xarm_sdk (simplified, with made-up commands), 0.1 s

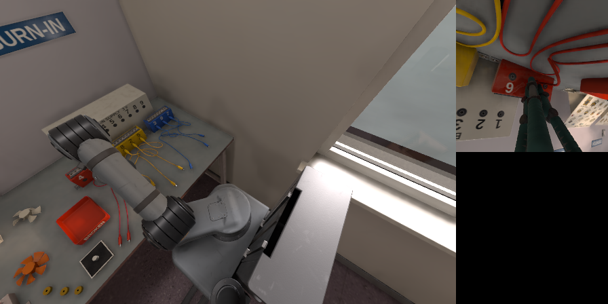R 698 177 46, 80 24 -55, -60 33 -73, 13. Base. Camera -21 109 728, 34 -47 -82, -82 -58 0
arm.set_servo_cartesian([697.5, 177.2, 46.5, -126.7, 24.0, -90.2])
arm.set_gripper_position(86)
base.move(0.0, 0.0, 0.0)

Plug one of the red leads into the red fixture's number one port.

arm.set_servo_cartesian([710.4, 177.2, 47.0, -125.9, 24.2, -90.1])
arm.set_gripper_position(0)
